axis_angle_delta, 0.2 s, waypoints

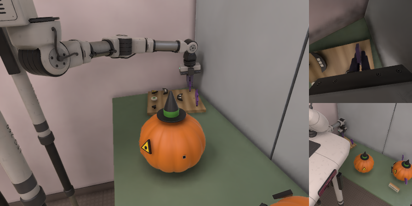R 896 250 64, 8 9 -99, 93 -35 4, 7. Base. Camera 344 -637 476, 30 84 -46, 93 -37 -6

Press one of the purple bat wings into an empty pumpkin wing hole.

position: 0.0 0.2 1.4; rotation: -0.22 -0.72 -0.66 0.4; gripper: 0.0
base: 0.0 0.0 0.0
